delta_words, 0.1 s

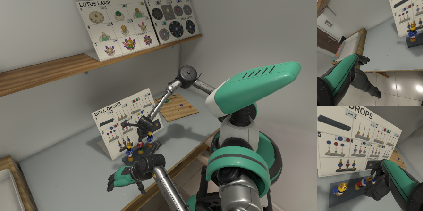R -103 744 771, -12 99 1, -8 -2 100, 13, tips 18 27 106, 17 67 107, 6 44 73, -10 41 63, -22 39 57. L -112 652 411, 1 100 -1, 95 -1 -32, 96, tips 15 12 123, 21 -106 124, 4 -106 125, -13 -107 122, -28 -104 102. Base. Camera 883, 0 56 83, 100 0 0

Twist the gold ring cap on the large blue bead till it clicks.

R right 1 up 22 near 3 tipaway 0 open 1t500500500i500500500m500500501r500500501l501500502 L right 0
